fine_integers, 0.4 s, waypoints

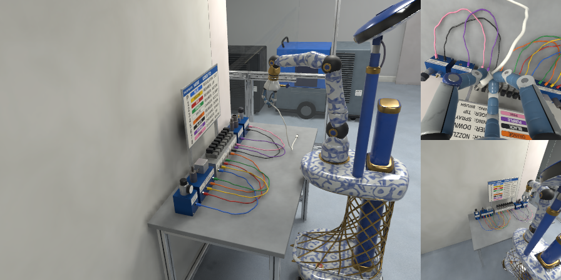R 450 -151 1191, 12 -4 -99, 26 97 -1, 8, tips 0 -15 146, 7 9 144, -4 8 142. Base. Camera 33 1728 1928, 36 -82 -45, -93 -37 -7
44999,-15107,119144,3932,29951,-359,758,0,-1508,14595,717,877,14415,-387,809,14177,0,0,0

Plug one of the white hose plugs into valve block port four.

49555,-9811,109772,1423,30619,-141,2715,0,1571,12510,-2258,-1319,11428,2010,-1191,11779,-21,27,0
